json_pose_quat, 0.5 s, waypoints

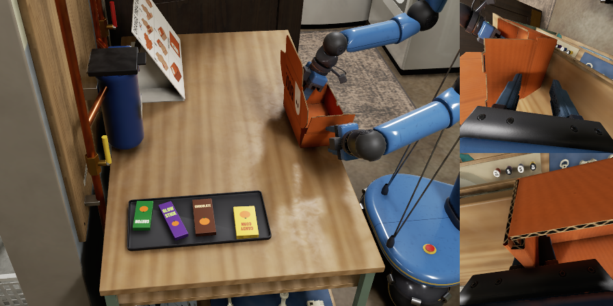R 573 -109 801, 42 1 -91, -3 100 0, 13. L 544 180 861, 12 -82 -56, -8 55 -83, 52. Base. Camera 992 1334 1822, -10 -76 -65, -99 12 1
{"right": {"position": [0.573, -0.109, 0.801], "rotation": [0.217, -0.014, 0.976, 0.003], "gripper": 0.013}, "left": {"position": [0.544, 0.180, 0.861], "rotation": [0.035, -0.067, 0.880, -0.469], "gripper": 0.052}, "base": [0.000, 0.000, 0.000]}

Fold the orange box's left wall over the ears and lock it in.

{"right": {"position": [0.573, -0.109, 0.796], "rotation": [0.224, -0.013, 0.975, 0.003], "gripper": 0.004}, "left": {"position": [0.547, 0.117, 0.869], "rotation": [0.111, -0.062, 0.909, -0.397]}}
